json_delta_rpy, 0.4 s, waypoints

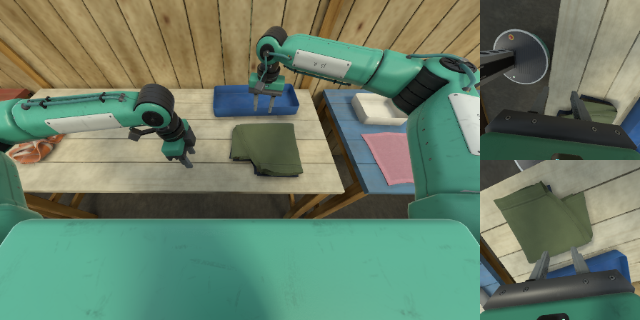R 615 -88 1025, 0 0 -100, 18 98 0, 44. L 407 163 996, 0 -9 -100, 100 0 0, 44. Base. Head 0 58. Camera 124 -1 1438, 53 0 -85, 0 -100 0

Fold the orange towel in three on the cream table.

{"right": {"position": {"x": 0.5, "y": 0.8, "z": -0.3}, "rotation": {"roll": -0.1, "pitch": 0.0, "yaw": 0.0}}, "left": {"position": {"x": 0.5, "y": 0.7, "z": -0.4}}, "base": {"forward": 6.8, "left": 110.3, "turn_left": 0.0}, "head": {"pan": 0.0, "tilt": -0.1}}
